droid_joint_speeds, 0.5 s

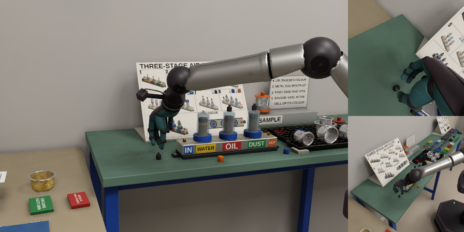R joints -61 52 -18 52 -18 55 60, 540 510 54, 0 0 -100, 100 0 0, 27, tips 15 26 124, 24 68 125, 6 67 125, -10 40 66, -22 39 60. Torso joints 585. Base. Camera -502 948 409, 88 -41 -23, -42 -91 2

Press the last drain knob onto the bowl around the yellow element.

[-0.01, 0.02, -0.01, 0.04, -0.01, -0.05, 0.03, 0.76, 0.000, 0.007, 0.000, 0.000, -0.003, 0.000, 0.000, -0.004, 0.000, 0.000, 0.000, -0.002, 0.000, 0.000, 0.000, 0.000, 0.000, 0.000, 0.000]
